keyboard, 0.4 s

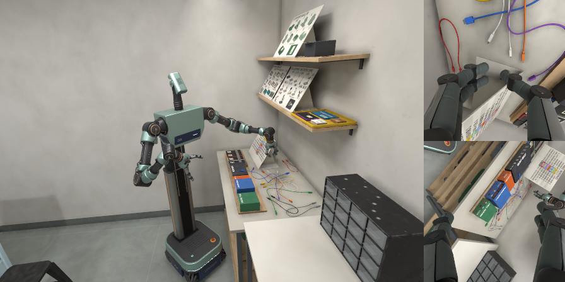R -148 633 1224, 54 71 46, 36 -69 63, 126, tips 0 -75 146, 12 74 147, -12 74 147. L 442 805 1685, 17 95 25, -95 22 -20, 17, tips 0 18 146, 12 -17 147, -12 -16 146. Base. Camera 1800, -3 35 93, 100 8 0

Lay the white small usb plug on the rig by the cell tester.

L> a21 f74 w24 k2 q6 j9
